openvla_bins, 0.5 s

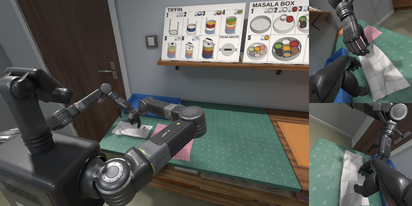R -117 135 1007, 4 82 58, -73 -37 57, 36, tips 15 21 124, 21 72 125, 4 73 125, -12 73 122, -28 74 109. L -192 91 1091, 12 84 53, -95 -6 31, 66, tips 15 -7 124, 21 -87 125, 4 -87 125, -13 -88 121, -28 -89 109. Base. Camera 1509, -7 -83 -55

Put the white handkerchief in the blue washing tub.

98 140 125 126 185 160 96 128 128 128 128 128 128 128 128 128 128 128 128 128 128 128 166 139 125 131 124 134 174 128 128 128 128 128 128 128 128 128 128 128 128 128 128 128 128 128 128
